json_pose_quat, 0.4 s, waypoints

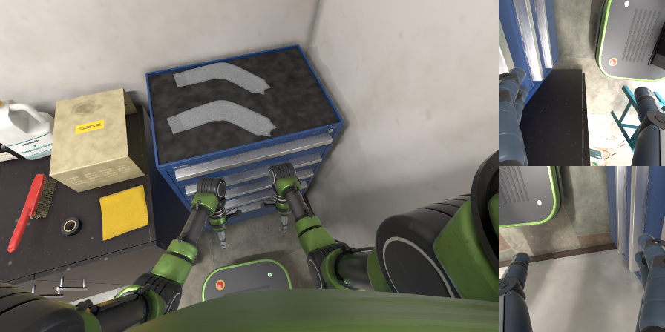R 355 -188 344, 0 0 -100, 100 0 0, 126, tips 0 -75 146, 12 74 147, -12 74 147. L 336 54 370, 0 0 -100, -100 0 0, 126, tips 0 75 145, 12 -74 147, -12 -74 147. Base. Camera 96 -12 1311, 46 -8 -89, -18 -98 0
{"right": {"position": [0.355, -0.188, 0.344], "rotation": [0.001, -0.707, -0.707, 0.001], "gripper": 0.126, "thumb": [0.000, -0.075, 0.146], "index": [0.012, 0.074, 0.147], "middle": [-0.012, 0.074, 0.147]}, "left": {"position": [0.336, 0.054, 0.370], "rotation": [0.000, -0.708, 0.707, 0.000], "gripper": 0.126, "thumb": [0.000, 0.075, 0.145], "index": [0.012, -0.074, 0.147], "middle": [-0.012, -0.074, 0.147]}, "base": [0.000, 0.000, 0.000]}

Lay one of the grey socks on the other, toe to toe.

{"right": {"position": [0.362, -0.189, 0.359], "rotation": [-0.033, -0.724, -0.689, -0.009], "gripper": 0.105, "thumb": [0.000, -0.060, 0.145], "index": [0.012, 0.059, 0.147], "middle": [-0.012, 0.059, 0.147]}, "left": {"position": [0.342, 0.051, 0.389], "rotation": [0.033, -0.730, 0.682, -0.015], "gripper": 0.103, "thumb": [0.000, 0.060, 0.146], "index": [0.012, -0.059, 0.147], "middle": [-0.012, -0.059, 0.147]}}
